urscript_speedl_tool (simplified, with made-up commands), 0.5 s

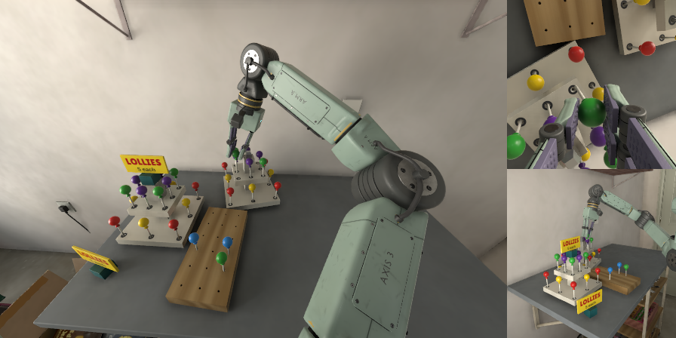R -53 242 473, -28 96 7, -92 -29 28, 22. Base. Camera 472, 0 54 84, 100 0 0

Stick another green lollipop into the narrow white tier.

speedl(in_tool([-0.017, -0.005, 0.018, 0.00, -0.01, 0.02]), a=5)
rq_move(216)
set_base([0.000, 0.000, 0.000])
